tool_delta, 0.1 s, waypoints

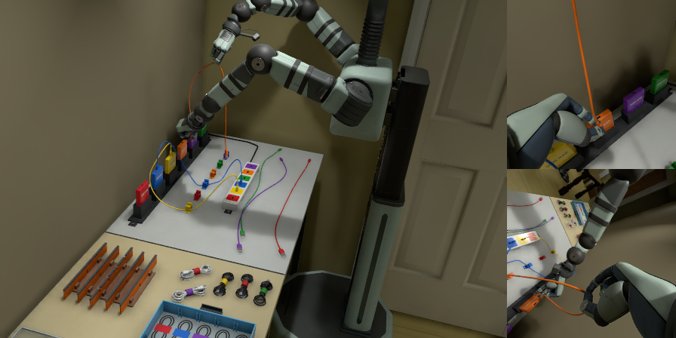R -76 531 1769, -33 94 8, -25 0 -97, 0, tips 14 33 91, 16 44 92, 5 38 53, -8 36 47. L -152 797 1741, 20 86 47, 94 -3 -34, 0, tips 13 -30 105, 14 -44 106, 6 -38 54, -8 -36 48. Base. Camera 945, 4 46 89, 100 -10 0

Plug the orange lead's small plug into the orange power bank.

R490485526500500501500t501508496i502493496m500500500r500500500 L491462500513495480500t500493498i501508498m500500500r500500500 B500500500
